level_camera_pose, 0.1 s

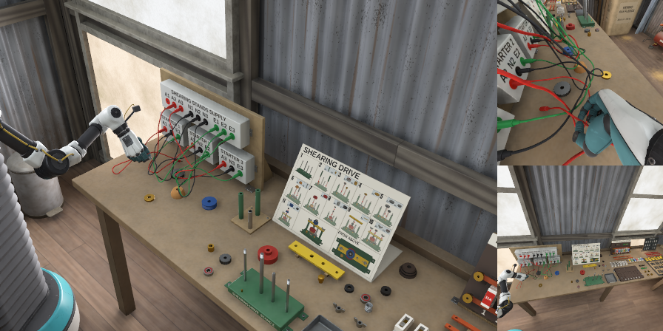R -402 1217 1723, 46 82 34, 32 21 -92, 0, tips 17 36 106, 19 53 108, 6 44 74, -10 40 66, -22 39 59. Base. Camera 1271, 0 59 81, 100 0 0
R399804681546582534532521408000t500500500i500500500m500500500r500500500l500500500 B500500500

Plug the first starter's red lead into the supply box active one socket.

Rt500503500i501496499
